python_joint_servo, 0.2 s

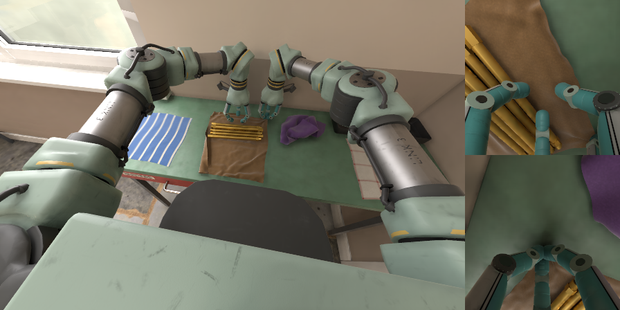R joints 91 2 -108 41 -104 92 10, 653 -49 759, 3 1 -100, -100 -2 -3, 0, tips 0 -5 148, 5 4 147, -9 4 148. L joints 92 13 -102 63 -112 96 23, 609 80 768, 0 0 -100, 100 5 0, 35, tips 0 26 147, 22 -13 147, -22 -13 146. Torso joints 220. Base. Head 10 56. Camera 97 12 1243, 55 10 -83, 17 -99 0
right.servo_j([1.591, 0.028, -1.880, 0.718, -1.817, 1.611, 0.168])
right.gripper.move(0.000)
right.move_thumb(0.000, -0.005, 0.148)
right.move_index(0.005, 0.004, 0.147)
right.move_middle(-0.009, 0.004, 0.148)
left.servo_j([1.606, 0.221, -1.788, 1.096, -1.952, 1.678, 0.397])
left.gripper.move(0.035)
left.move_thumb(0.000, 0.026, 0.147)
left.move_index(0.022, -0.013, 0.147)
left.move_middle(-0.022, -0.013, 0.146)
torso.move(0.220)
base.move(0.000, 0.000, 0.000)
head.move(0.173, 0.976)

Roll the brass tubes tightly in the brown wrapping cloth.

right.gripper.move(0.049)
right.move_thumb(0.000, 0.028, 0.123)
right.move_index(-0.030, -0.018, 0.111)
right.move_middle(0.030, -0.018, 0.111)
left.servo_j([1.619, 0.245, -1.783, 1.164, -1.959, 1.685, 0.456])
left.move_middle(-0.022, -0.013, 0.147)
